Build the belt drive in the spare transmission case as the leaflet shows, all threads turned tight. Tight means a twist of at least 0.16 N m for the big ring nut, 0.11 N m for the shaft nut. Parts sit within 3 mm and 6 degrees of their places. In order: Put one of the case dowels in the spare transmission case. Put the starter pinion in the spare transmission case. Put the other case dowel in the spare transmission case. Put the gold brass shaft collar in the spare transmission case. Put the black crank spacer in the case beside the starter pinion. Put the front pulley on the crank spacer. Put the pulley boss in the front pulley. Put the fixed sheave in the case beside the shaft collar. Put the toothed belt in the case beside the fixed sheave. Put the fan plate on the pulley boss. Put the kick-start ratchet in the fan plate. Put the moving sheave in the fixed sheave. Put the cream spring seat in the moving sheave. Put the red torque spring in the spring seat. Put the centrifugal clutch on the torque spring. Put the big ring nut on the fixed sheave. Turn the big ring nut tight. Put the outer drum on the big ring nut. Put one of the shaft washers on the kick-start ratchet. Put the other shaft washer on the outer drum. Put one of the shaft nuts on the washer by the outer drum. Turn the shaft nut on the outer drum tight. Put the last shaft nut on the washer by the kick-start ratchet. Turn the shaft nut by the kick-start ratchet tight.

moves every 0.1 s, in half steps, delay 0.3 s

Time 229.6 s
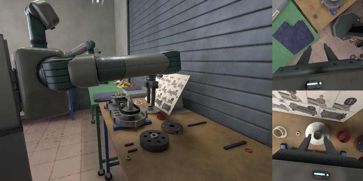C513 R524584491500600500535500407057e534507404 L401538554500600500483500401056e324506561

R498520497
R500514496
R500510496
R501506497
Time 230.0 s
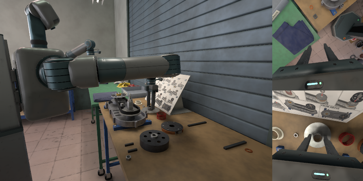C513 R524590491500600500535500407057e534510405 L401538554500600500483500401056e324506561

hold
R499502498500500500460
R499500498500500500460
R500500496500500500460
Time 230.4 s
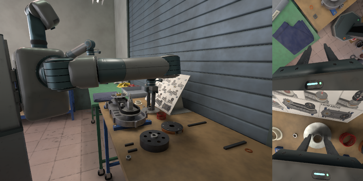C513 R524592491500600500535500407057e534511405 L401538554500600500483500401056e324506561

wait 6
R498498497
hold
hold
R500472496e493482519
R499442494
R493406488
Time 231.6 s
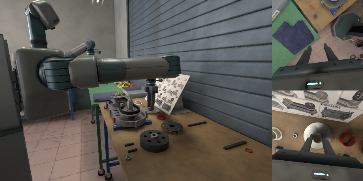C513 R524592491500600500535500406041e534511405 L401538554500600500483500401056e324506561

R483386475
R469384453
R458390434
R448400422
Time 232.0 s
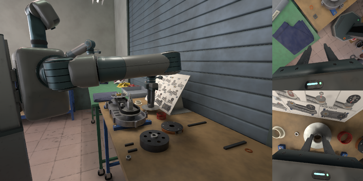C513 R524586490500600500536500407041e534506404 L401538554500600500483500401056e324506561

R443404415e501448455
R442406413e498446454
R441408414e495446456
R440408413e492448460
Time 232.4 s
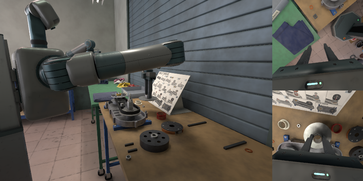C513 R517565481500600500535500406041e535496395 L401538554500600500483500401056e324506561

R441408414e490450461
R442406413e489450462
R441408414e487450463
R441410412e484452463
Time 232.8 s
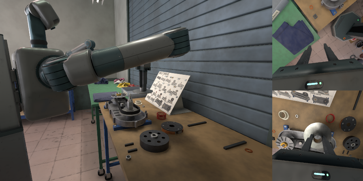C513 R507549467500600500535500406041e535487384 L401538554500600500483500401056e324506561

R440424413e485458464
R448478422e495484473
R458538439e505512485
R476592461e515540502
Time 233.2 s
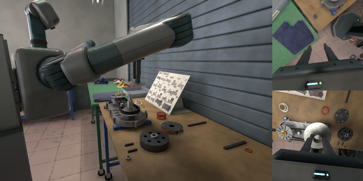C513 R497534453500600500536500407041e533478374 L401538554500600500483500401056e324506561

R489612478e519556516
R496604490e518552522
R497584495
R498556497
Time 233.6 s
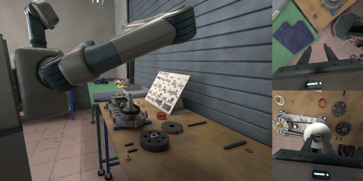C513 R490534443500600500535500407041e533478367 L400538554500600500483500401056e324506561

R498536497
R499520498
R499512498
hold
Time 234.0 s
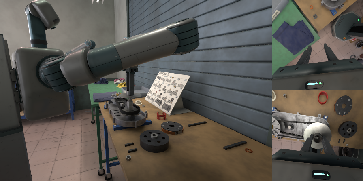C513 R489552441500600500535500406041e536486368 L401538554500600500483500401056e324506561

R500502496
hold
hold
hold
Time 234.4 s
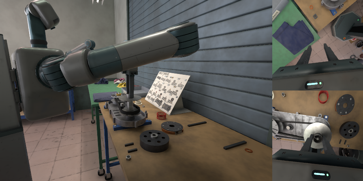C513 R489555442500600500535500406041e536488369 L401538554500600500483500401056e324506561

hold
R501502497
R499508498
R499512498
R498512497
R500512496
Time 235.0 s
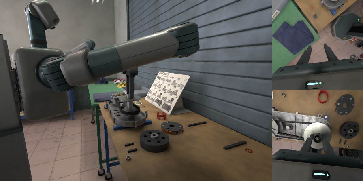C513 R489556442500600500535500407041e536488368 L401538554500600500483500401056e324506561

R500510496
R501506497
hold
hold
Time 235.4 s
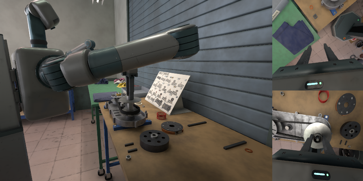C513 R489558442500600500536500407041e537489369 L401538554500600500483500401056e324506561

hold
R500516496
R500534496
R500548496
R499550498e506526525
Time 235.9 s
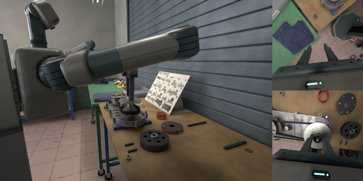C513 R489559442500600500535500407041e537490369 L401538554500600500483500401056e324506561

R501542497e503520524
R500530496e500512523
hold
hold
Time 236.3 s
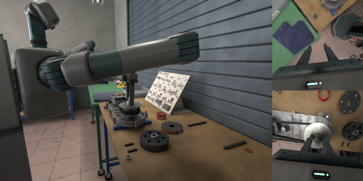C513 R489567442500600500535500406041e538494370 L401538554500600500484500401056e324506561

hold
R501502497502500499510
R501502497500500500508
hold
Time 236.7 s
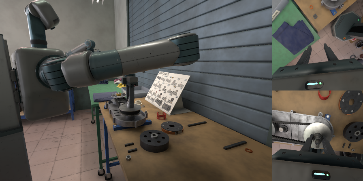C513 R489570441500600500536500407041e538496370 L401538554500600500483500401056e324506561

R499502498500500500500
hold
hold
R500502496
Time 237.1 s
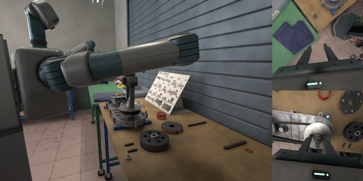C513 R489570442500600500536500407049e538496370 L401538554500600500483500401056e324506561

hold
hold
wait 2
R501472497
R501440497
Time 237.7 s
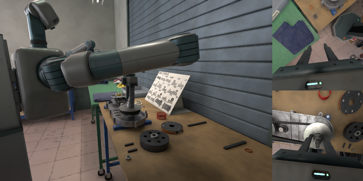C513 R489570442500600500536500407049e538496370 L401538554500600500483500401056e324506561

R499402498
R498382501e483434510
R500380516e481430526
R505396539500500500503e482440546
R510446574e486466581
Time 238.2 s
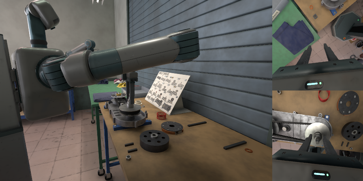C513 R489564442500600500535500406049e537492369 L401538554500600500483500401056e324506561

R513496602
R515532620
R517548628500500500503
R517552628
